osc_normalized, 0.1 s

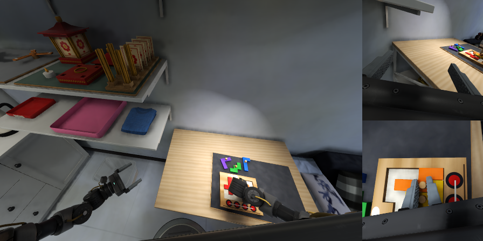R 284 -430 50, -3 -61 -79, -100 6 0, 16. L 440 232 159, 58 -81 -7, -82 -58 -3, 110. Base. Camera 130 -8 883, 69 -7 -72, -10 -100 0

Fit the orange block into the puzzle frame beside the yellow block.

[0.000, 0.000, 0.000, 0.000, 0.000, 0.000, 0.50, 0.000, 0.000, 0.000, 0.000, 0.000, 0.000, -1.00, 0.000, 0.000, 0.000]
